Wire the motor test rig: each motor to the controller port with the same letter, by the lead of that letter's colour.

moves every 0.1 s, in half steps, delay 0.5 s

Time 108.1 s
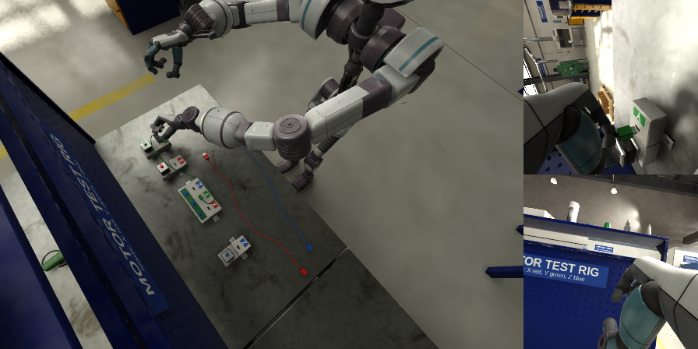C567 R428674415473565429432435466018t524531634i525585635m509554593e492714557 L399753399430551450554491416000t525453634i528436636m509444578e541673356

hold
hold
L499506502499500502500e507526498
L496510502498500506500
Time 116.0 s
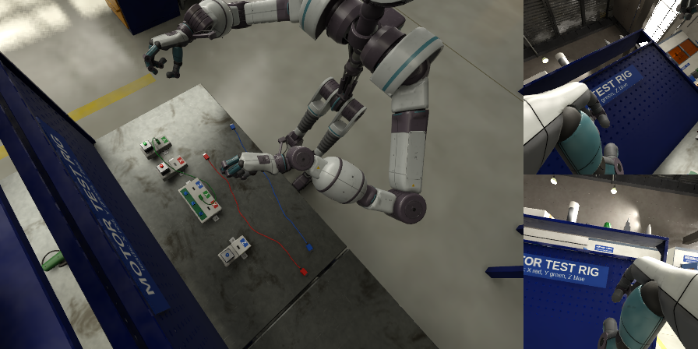C567 R427674415473565429432435466018t524531634i525585635m509554593e492714558 L492699331429567476566574514018t524468633i525415635m509445592e652714312

L572458424519488505500
L572456424519488505500
L572460424521488506500
L572460424519488508500
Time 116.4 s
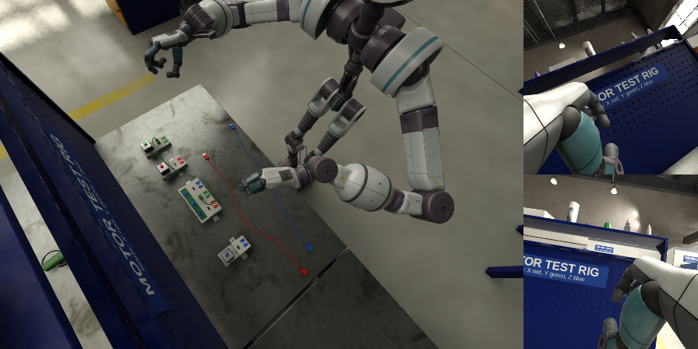C567 R427674415473565429432435466018t524531634i525585635m509554593e492714558 L507691315428567480560574530018t524468633i525415635m509445592e670704310

L572458424521488506500
L561464434517490504500
L533478462509494502500
R508502491503498497500 L509494489
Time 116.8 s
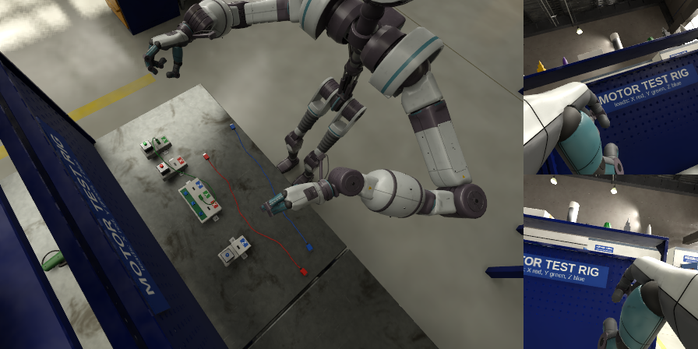C567 R427674415473565429432435466018t524531634i525585635m509554593e492714558 L522682299427566484554571546018t524468633i525415635m509445592e687691310

R531508461511494486500 L497500500500498500500
R554510436519490477500
R567510423521486474500
R570512420521486471500
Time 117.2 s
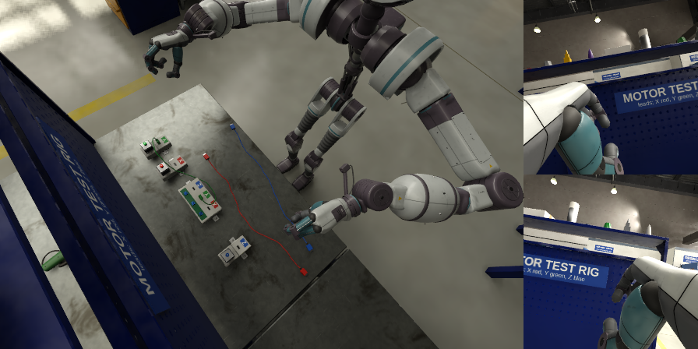C567 R428674415473565429432435466018t524531634i525585635m509554593e492714558 L536674284425565487547565559018t524468633i525415635m509445592e702675313

R570512423521486471500
R569512424523486472500
R567512423523484472500
R558510431517486475500
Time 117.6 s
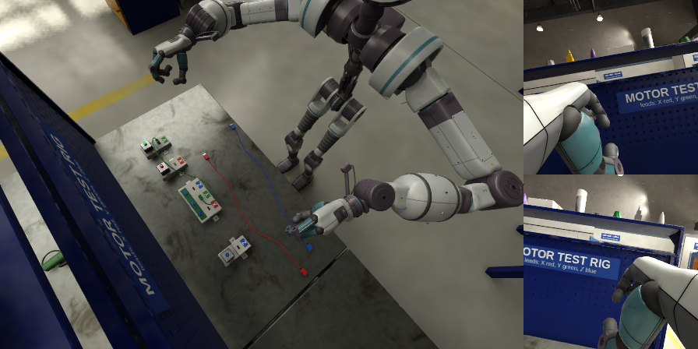C567 R436676406485573434427447457018t524531634i525585635m509554593e487712552 L536674284425565487546565560018t524468633i525415635m509445592e703674313

R534506461510492485500
R512502489504498495500
hold
hold
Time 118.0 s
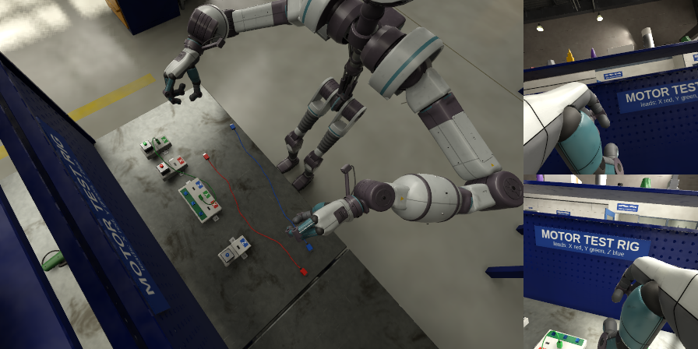C567 R454680388511585448424474441018t524531634i525585635m509554593e474709526 L536674284425565487546565560018t524468633i525415635m509445592e703674313

hold
hold
L501504496
R500500497 L501504496
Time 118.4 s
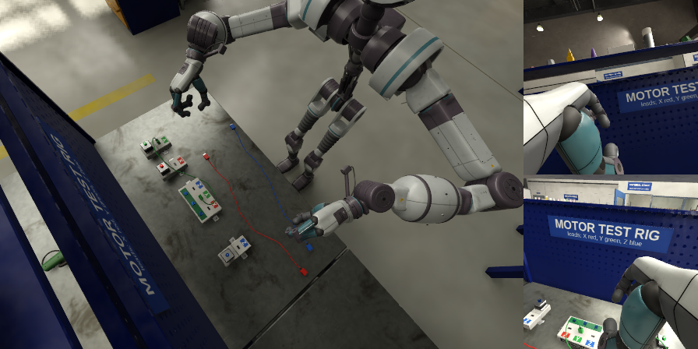C567 R459681383518586453424481437018t524531634i525585635m509554593e472709519 L536674284425565487546565560018t524468633i525415635m509445592e703674313

Le503496500
hold
hold
hold
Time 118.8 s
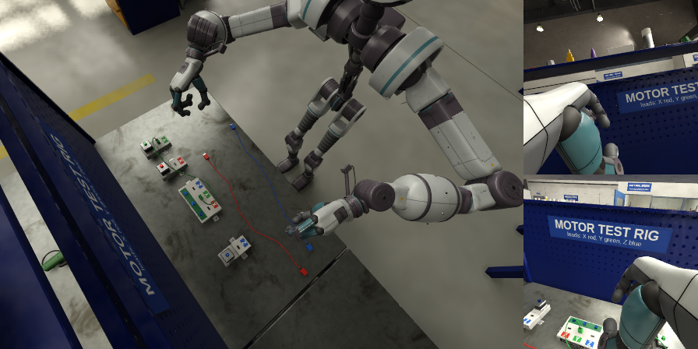C567 R459681383518586452424481437018t524531634i525585635m509554593e472709519 L536674284425565487546565560018t524468633i525415635m509445592e703674313

R528506469509494489500
R557514436517488475500
R571516416521486471500
R569518414523486472500
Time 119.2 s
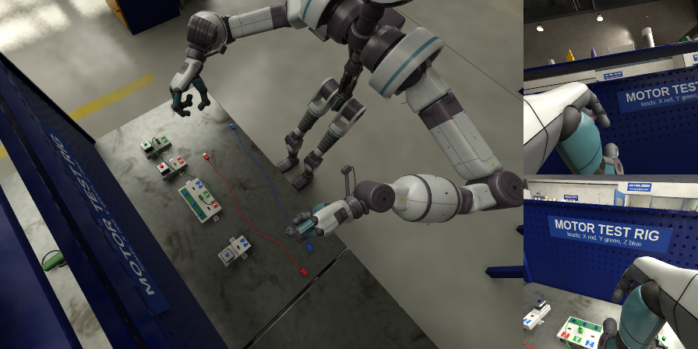C567 R459681383518586452424481437018t524531634i525585635m509554593e472709519 L536674283425565487546565560018t524468633i525415635m509445592e703673313

R568516419521486474500
R570516423521486474500e500486392
R569518424519488474500
R567522423516490477500
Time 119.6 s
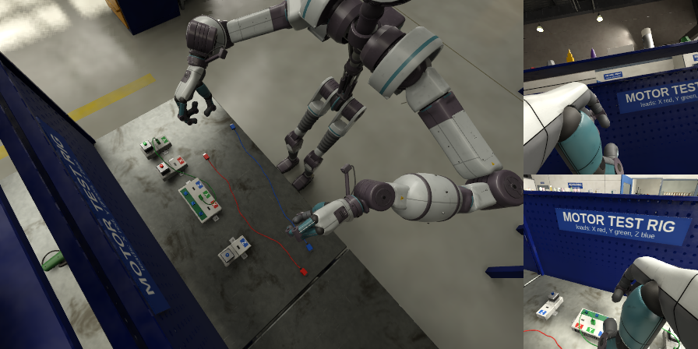C567 R467683375530587460427495432018t524531634i525585635m509554593e470708509 L536674284425565487546565560018t524468633i525415635m509445592e703673313

R567530420512492482500
R567532420511494486500
R567538423508496491500
R565540426503498493500
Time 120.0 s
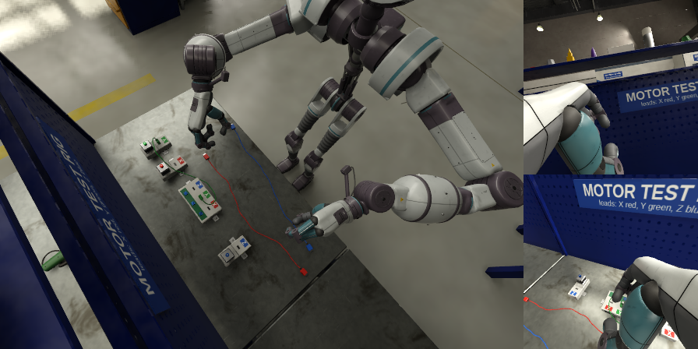C567 R482686358551583478435520426018t524531634i525585635m509554593e469706485 L536674283425565487546565560018t524468633i525415635m509445592e703673313

R562544429500500497500
R561548428496502502500
R559552430493506505500
R559556430491506508500
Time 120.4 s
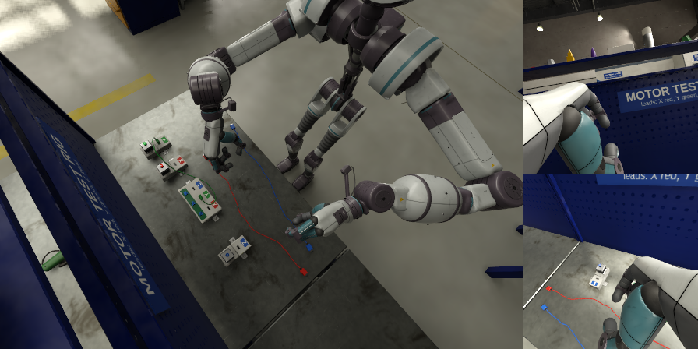C567 R497692342563577490444536426018t524531634i525585635m509554593e473707465 L536674283425565487546565560018t524468633i525415635m509445592e703673313

R558556431491506511500e535524466
R555556432491508511500e535522466
R555556432488508511500e538524466
R558558431488508511500
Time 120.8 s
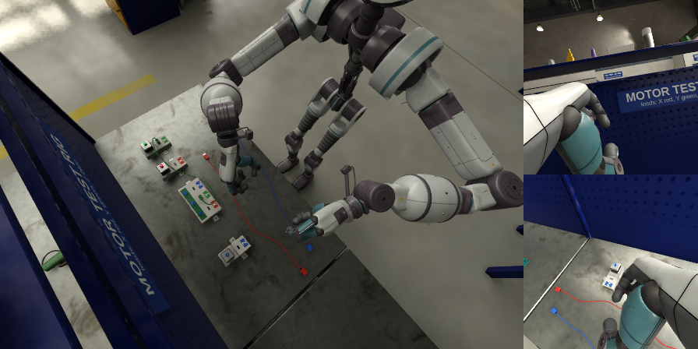C567 R511702326564576490444537426018t524531634i525585635m509554593e480710452 L536674283425565487546565560018t524468633i525415635m509445592e703673313

R558556431488508511500
R558556431488508511500
R558558431490508510500
R555556432490508510500e550518461
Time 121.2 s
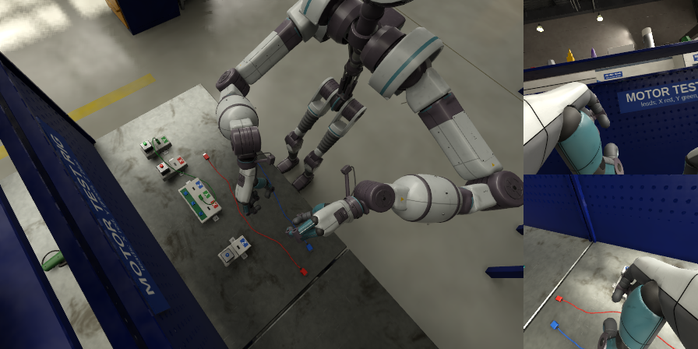C567 R523714311558580483439529426018t524531634i525585635m509554593e488715443 L536674283425565487546565560018t524468633i525415635m509445592e703673313

R555556432488508511500e546510462
R557558433488506511500e527488460
R557560433490506510500e510464456
R551562433490508510500e503448451
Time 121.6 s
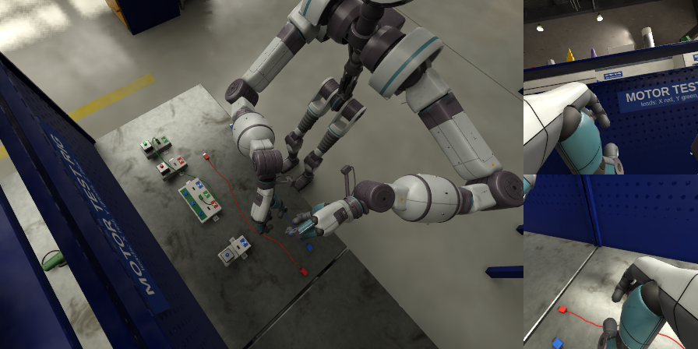C567 R535726295551582475434519428018t524531634i525585635m509554593e498720435 L536674283425565487546565560018t524468633i525415635m509445592e703673313

R549566436490508510500e511444448
R545572441491506508500e520446447
R538578453493504505500e523456452
R528582466497502503500e533488465
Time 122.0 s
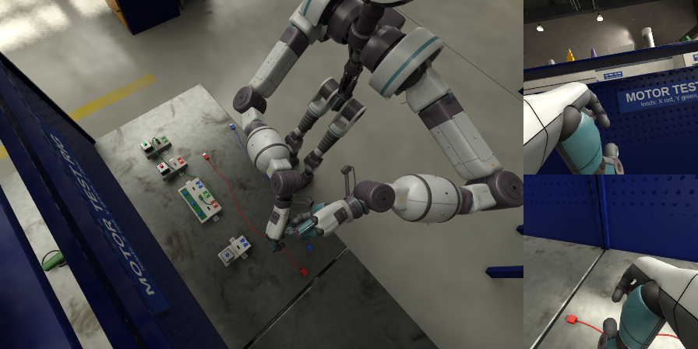C567 R549740278543584466429509430018t524531634i525585635m509554593e507719423 L536674283425565487546565560018t524468633i525415635m509445592e703674313

R518572478e536514480
R511556486e530520491
R503530493e517512498
Re504506501
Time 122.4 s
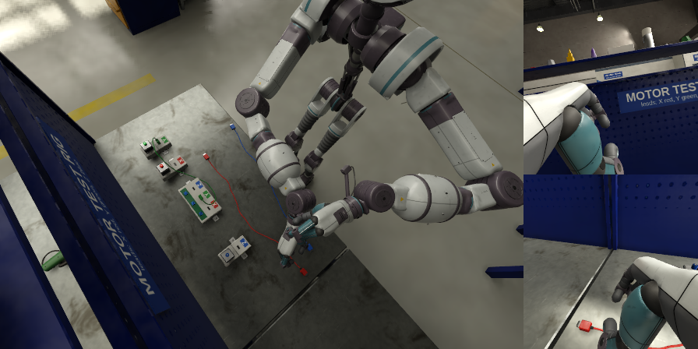C567 R558753266538584461426501432018t524531634i525585635m509554593e510710414 L536674283425565487546565560018t524468633i525415635m509445592e703673313

hold
hold
R500500500
hold
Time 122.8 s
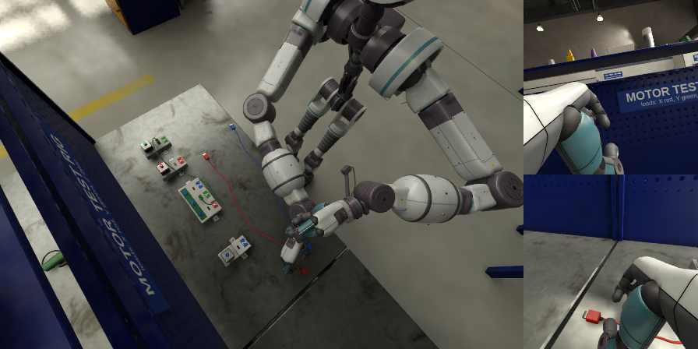C567 R562767262537584460426500433018t524531634i525585635m509554593e517710409 L536674283425565487546565560018t524468633i525415635m509445592e703673313

R502500501
L500498503
hold
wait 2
R507508495
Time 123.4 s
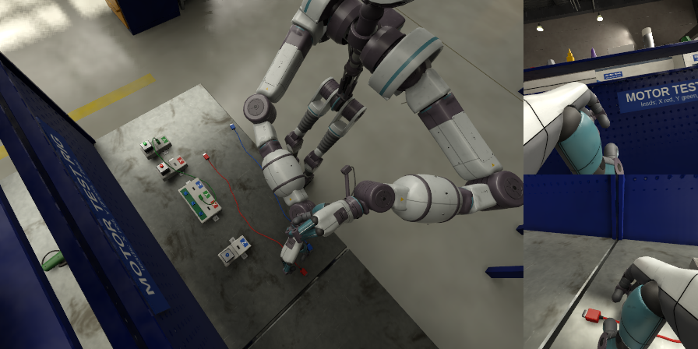C567 R561768262536584460426500433018t524531634i525585635m509554593e518710408 L536674283425565487546565560018t524468633i525415635m509445592e703673313

R510516490
R514520488500498500500
R509518489
R505518494
R503520497
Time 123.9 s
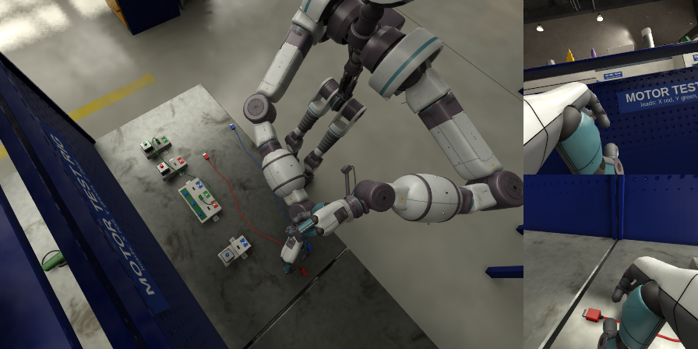C567 R562767262536584460426500433018t524531634i525585635m509554593e518710409 L536674284425565487546565560018t524468633i525415635m509445592e703673313

R502520501
R500518500e504502501
R500512500e502498501
hold
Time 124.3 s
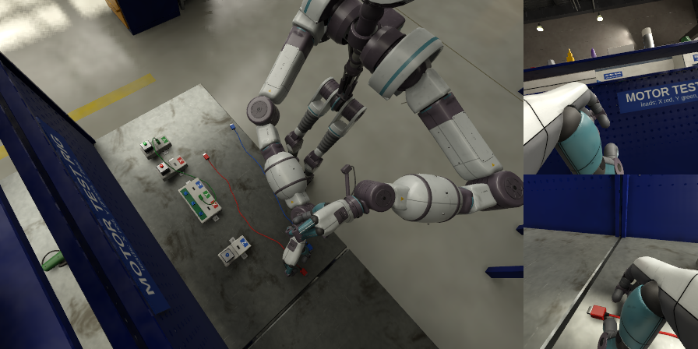C567 R564771259537584460426500432018t524531634i525585635m509554593e522712407 L536674284425565487546565560018t524468633i525415635m509445592e703673313

Rt499501500i500498500
Rt500503499i501495499m500500497
R498504499t500508497i501491497m500499496 L500500497
Rt501517494i503483493
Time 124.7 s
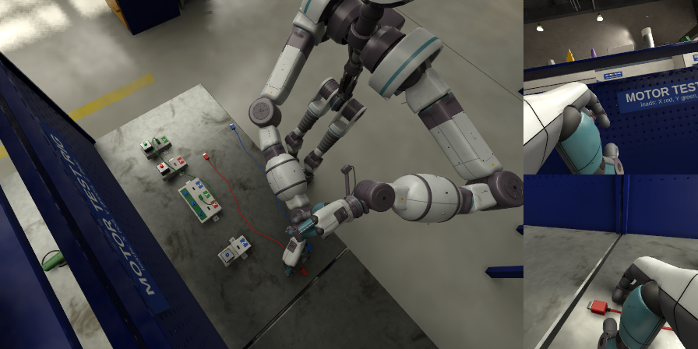C567 R564775259537584460426500432017t525532633i525585635m509554593e524713407 L536674284425565487546565560018t524468633i525415635m509445592e703673313

Rt502526489i504477488m500500496
R500500500t502523490i504480490m500500496
Rt502516494i501487495m500500496
Rt498488506i495508507m500501506
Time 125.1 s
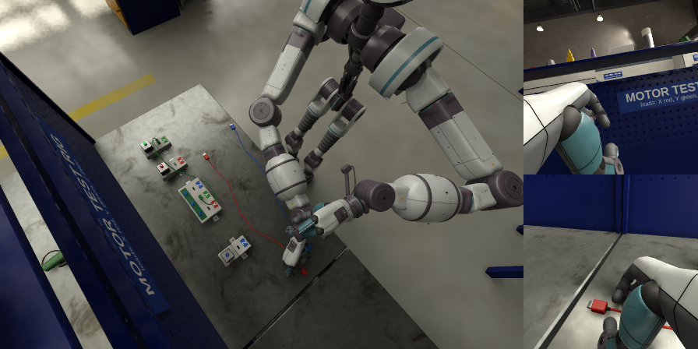C567 R565775259537584460427500432015t525533633i526583635m509554592e524713406 L536674284425565487546565560018t524468633i525415635m509445592e703673313

Rt499490505i498504506
Rt499495504i498501505
Rt499502503i500497502m500500502
Rt499504501i500496500
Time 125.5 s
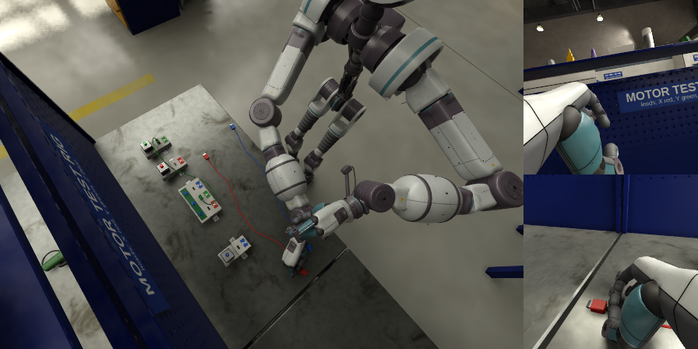C567 R564776259537584460426500432000t526550627i531566628m509554586e524713406 L536674283425565487546565560018t524468633i525415635m509445592e703673313

Rt500505501i501495500
Ri501495499
R498502499t499499500i501495498
Rt500510495i502489493m500500499
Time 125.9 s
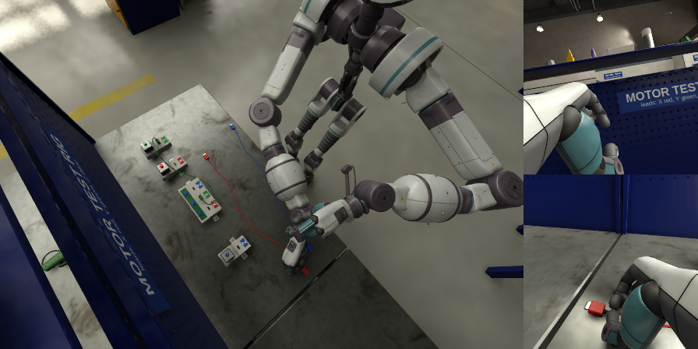C567 R564775259537584460426500432000t525544632i527570635m509555592e524713407 L536674284425565487546565560018t524468633i525415635m509445592e703673313

Rt502520488i504480486m500500496
Rt504529481i506474479
R500502500m500500496 L500500500
Ri506474479m500500496
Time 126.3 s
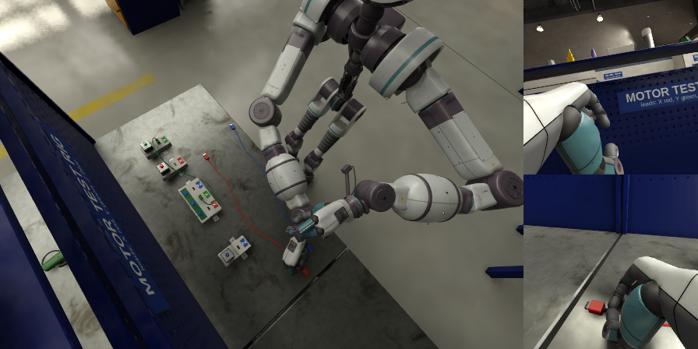C567 R565775260537584460426500432000t525548634i528566637m509554593e524713407 L536674284425565487546565560018t524468633i525415635m509445592e703673313

R500500497m500500496
R500498497m500500496
R498492499t504527482m500500496
R500484500t503524485i505477483m500500496
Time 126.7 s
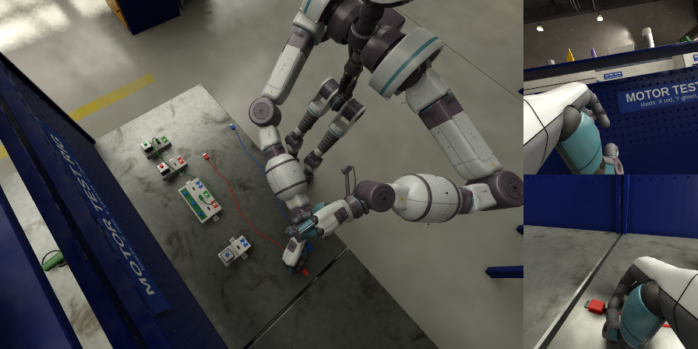C567 R564775260537584460426500432000t525548633i528565636m509554589e523713407 L536674284425565487546565560018t524468633i525415635m509445592e703673313

R500478500t502520488i504480486m500500496
R500474500t502516490i504483488m500500496
R500470500t501513493i503486491
R502472501m500501498
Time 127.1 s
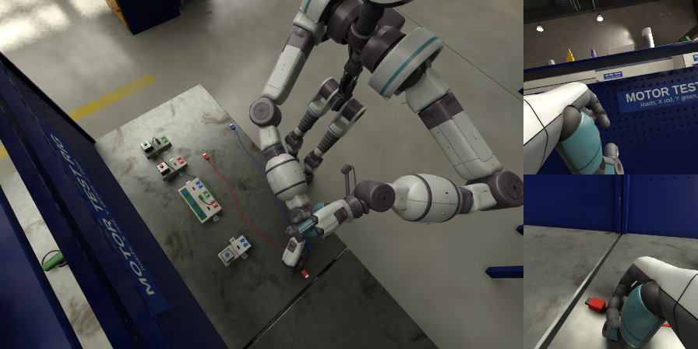C567 R564775259537584460426500432000t525549633i528565636m509554585e524713406 L536674284425565487546565560018t524468633i525415635m509445592e703673313

R500484500m500502499
Rt501514492m500501500
hold
Rm500500501
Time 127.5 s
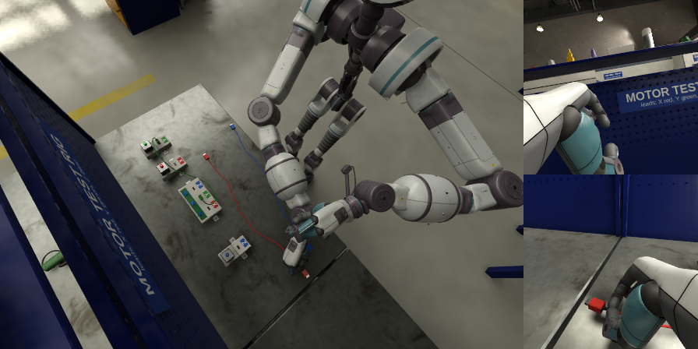C567 R564770259537584460426500432000t525549633i528565636m509555579e522711406 L536674284425565487546565560018t524468633i525415635m509445592e703673313

R501506498e498496499
R502522501e504504501
R500534500e509512502
R500532500e510512503
